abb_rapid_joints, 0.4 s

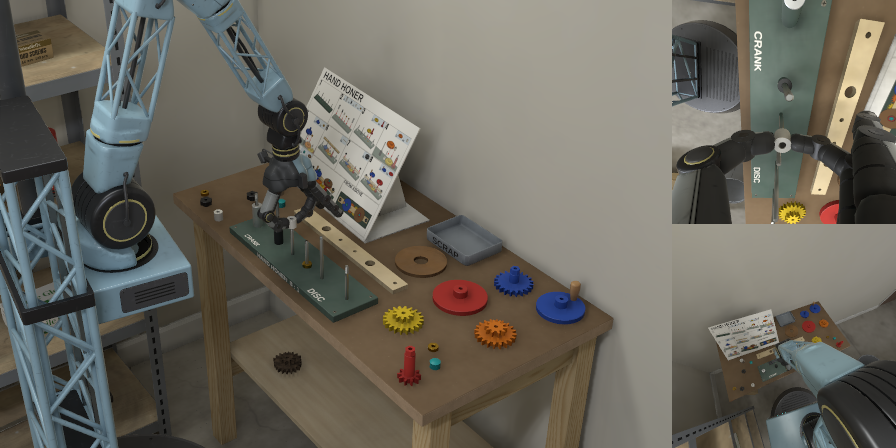R joints -5 12 2 140 -3 25 0, 471 47 102, 5 -1 -100, 98 17 5, 15, tips 0 -22 157, 30 102 174, 0 16 160, -30 107 171. Torso joints 496. Base. Camera -333 -1745 1321, 39 76 -53, 89 -46 0
MoveAbsJ [-5.3,12.0,1.9,140.0,-3.0,25.3,-0.2], vmax, fine, tool0;
g_MoveTo 15.3;
Set_thumb [0.0,-22.2,157.0];
Set_index [30.3,101.8,174.1];
Set_middle [0.0,16.3,159.6];
Set_ring [-30.3,106.8,171.1];
Set_torso [496.0];
Set_base [0.0,0.0,0.0];

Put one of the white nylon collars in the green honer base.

MoveAbsJ [-5.7,15.4,1.6,140.5,-3.7,21.5,0.6], vmax, fine, tool0;
g_MoveTo 0.3;
Set_thumb [0.0,-15.8,154.8];
Set_index [30.3,108.5,169.8];
Set_middle [0.0,6.0,154.7];
Set_ring [-30.3,108.2,170.8];
Set_base [0.2,0.0,0.0];
